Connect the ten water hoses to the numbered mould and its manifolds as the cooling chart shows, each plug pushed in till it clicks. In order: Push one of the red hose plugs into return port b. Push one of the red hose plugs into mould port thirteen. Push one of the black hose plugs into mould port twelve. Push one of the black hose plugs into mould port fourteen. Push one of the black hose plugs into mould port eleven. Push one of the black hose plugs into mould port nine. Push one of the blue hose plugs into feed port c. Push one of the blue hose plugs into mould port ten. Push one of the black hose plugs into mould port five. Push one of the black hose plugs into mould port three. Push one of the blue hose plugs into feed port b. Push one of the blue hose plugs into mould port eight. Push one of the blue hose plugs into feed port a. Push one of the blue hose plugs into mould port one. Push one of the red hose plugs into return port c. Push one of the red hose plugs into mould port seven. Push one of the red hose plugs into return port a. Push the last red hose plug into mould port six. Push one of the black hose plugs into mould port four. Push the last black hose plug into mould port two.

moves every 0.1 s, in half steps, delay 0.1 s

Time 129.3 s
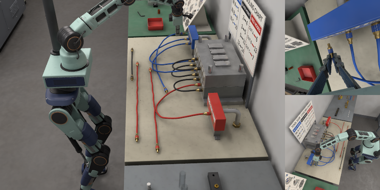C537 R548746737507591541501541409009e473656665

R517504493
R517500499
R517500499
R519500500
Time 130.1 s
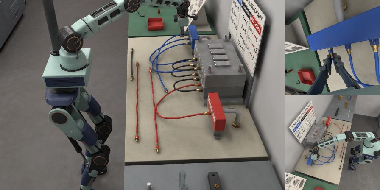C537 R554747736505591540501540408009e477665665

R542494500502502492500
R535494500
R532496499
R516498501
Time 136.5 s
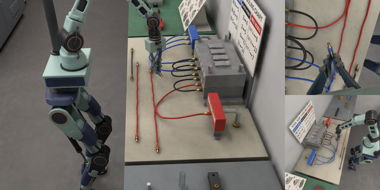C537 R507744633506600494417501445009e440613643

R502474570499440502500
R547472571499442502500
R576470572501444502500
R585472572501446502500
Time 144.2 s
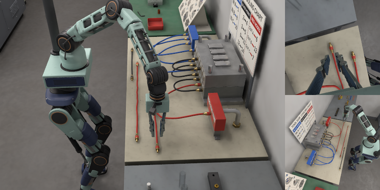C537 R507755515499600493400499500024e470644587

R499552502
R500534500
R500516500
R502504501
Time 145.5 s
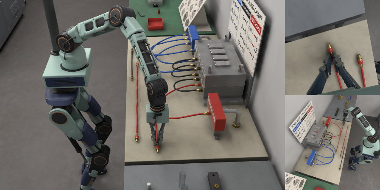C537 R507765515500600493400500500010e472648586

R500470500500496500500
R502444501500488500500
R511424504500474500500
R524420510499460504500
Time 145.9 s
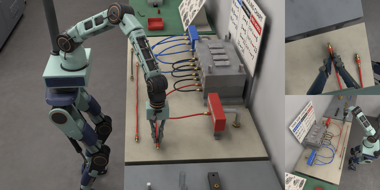C537 R508757516501600493400500493011e469642587

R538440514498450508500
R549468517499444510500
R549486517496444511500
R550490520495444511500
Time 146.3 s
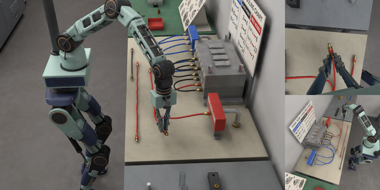C537 R516745519498600491411494455010e469641590

R552488520493442510500
R550490520491442510500
R549490519491442508500e514504523
R550488520492442506500
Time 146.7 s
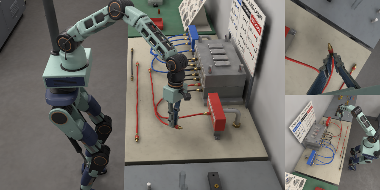C537 R526743523496599485435486425010e471642592

R550488520491442503500
R550494520493442502500
R555506519496446501500
R560520516498452501500
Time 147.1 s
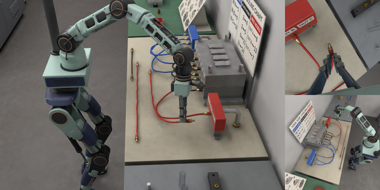C537 R539741528503597478480479404010e473643595

R555528513498468499500
R541528509499482498500
R522518505
R506506502500498500500
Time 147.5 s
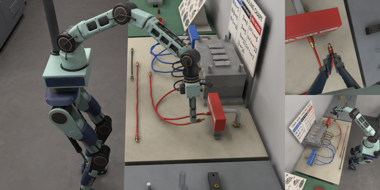C537 R549747531508597478501478402010e476648594

R500498500
hold
hold
hold
R505500497497502503500
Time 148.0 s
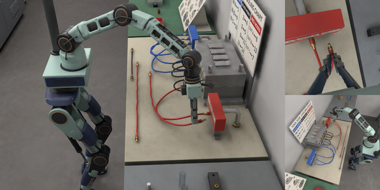C537 R549747531508597478501478402010e476649594

R512500493495502509500
R516502495490504514500
R519504493483504514500
R516502495482504511500
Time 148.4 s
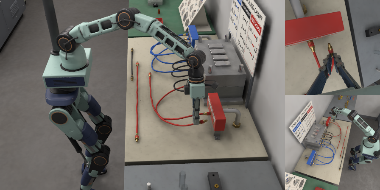C537 R552748530500596473500473404010e481658595

R511500497483502509500
R507500498488502507500
R504500499
hold
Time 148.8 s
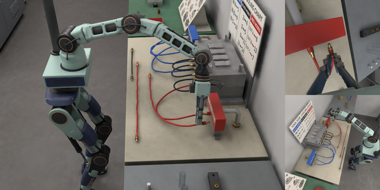C537 R554748529494592462500462407010e484663598

hold
hold
hold
R507500498499500502500
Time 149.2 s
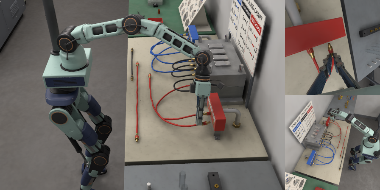C537 R554748529494592463500462407010e484663598

R514502496
R516502496
R513500500
R512498502
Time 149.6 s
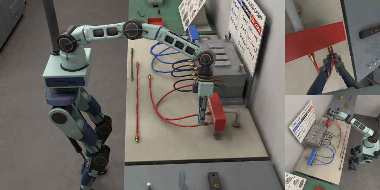C537 R556748529493592462500462407010e485668596

R510500501
R508500500
R508500500
R508500500
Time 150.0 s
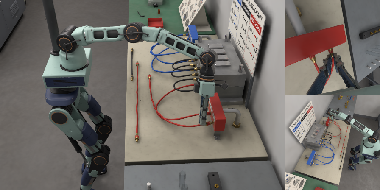C537 R558748529492592462500462407010e486672595

hold
hold
R508498500500498494500
R506494500501496490500
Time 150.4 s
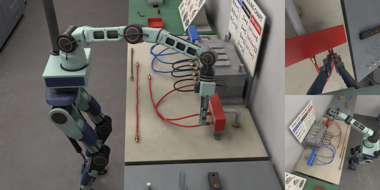C537 R558748529493592463500462407010e486671595

R506490502500494487500
R505488504500496487500
R506488506499496489500
R507490504499496491500
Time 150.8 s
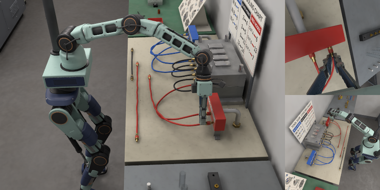C537 R558747529501593463500463407010e483661598

R507492504500496494500
hold
hold
R506500502501500498500
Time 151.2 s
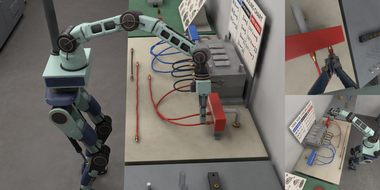C537 R558746529504593463501463407000e483658599

hold
hold
R502500501499500498518
R500500500
R498500499
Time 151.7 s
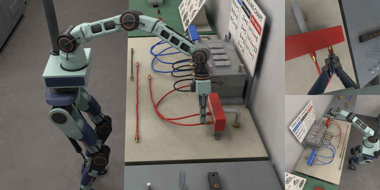C537 R558746529504593462500462407003e482657599

R497500497
R497506497
R497512497
R499514496
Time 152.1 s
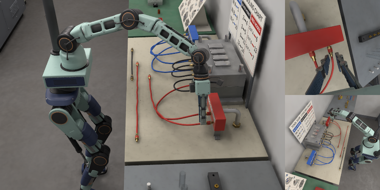C537 R558747529505593462500462407024e482657599

R499512496
hold
hold
hold
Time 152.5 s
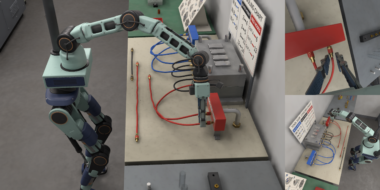C537 R557749528505593462500462407024e483658599

R501500498500500500476
hold
hold
hold
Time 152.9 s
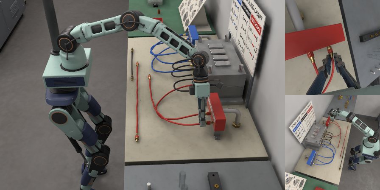C537 R557749528505593462500462407010e483658599

hold
hold
hold
hold
R502496501501500504500
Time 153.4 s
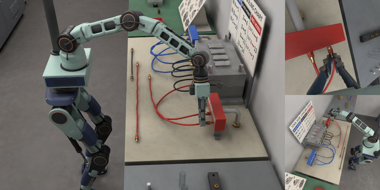C537 R557749528505593462500462407009e483658599

R503492503500502508500
R508492502
R512496502
R516496501
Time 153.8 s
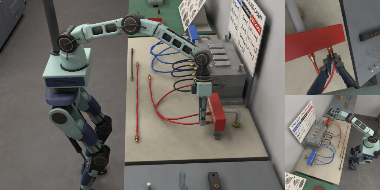C537 R557748528500593462500462407009e484662598

R523496501
R525496499499498496500
R530494499500498494500
R537494501
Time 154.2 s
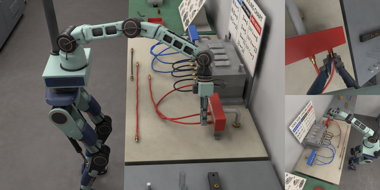C537 R559748528499593463501463407009e485666596

R539494502
R531496501498498493500
R527494500
R511496499498498493500
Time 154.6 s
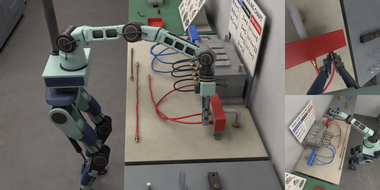C537 R561748528499593463501463407009e485670595

R494498500
R491498501
R493498502500500500500
hold
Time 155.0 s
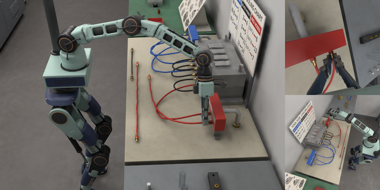C537 R560748529502593462500462407009e484664597

R494498500
R494498500499500502515
R496498501
R502498501502500501500
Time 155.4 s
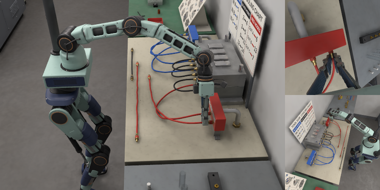C537 R560748528501592462501462408019e484664597

R506498500
R502494501
R495468511500490500500
R487446521500478500500
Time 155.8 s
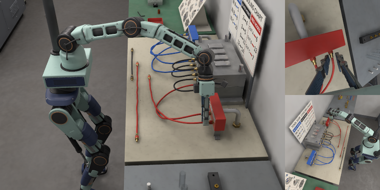C537 R560745529502593463504463407024e483662597

R475448549501470498500
R460468576502464499500
R452484594506460502500
R446496601509460505500
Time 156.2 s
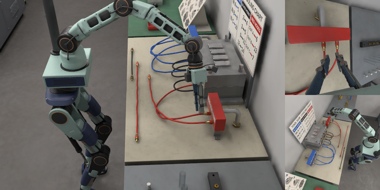C537 R552736544513593466528464411024e472637607

R444504606513462506500
R444504608515462507500
R444502606516460509500
R445502604517460512500
